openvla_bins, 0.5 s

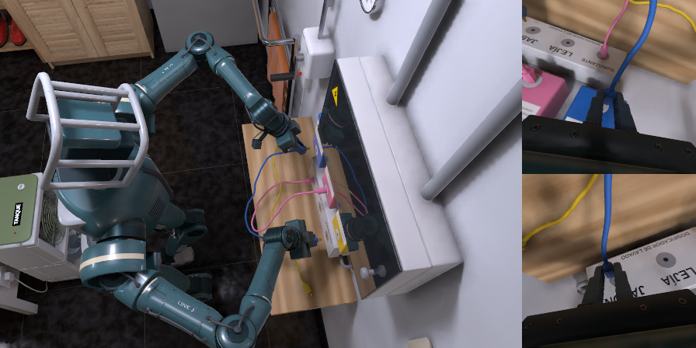R 161 209 1235, 54 17 82, -14 -95 29, 16. L 124 -82 1233, 56 42 71, -15 -80 59, 16. Base. Camera 1289, 1 -45 -89

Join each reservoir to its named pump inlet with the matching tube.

140 122 132 128 128 128 0 142 131 127 128 129 127 1 128 128 128
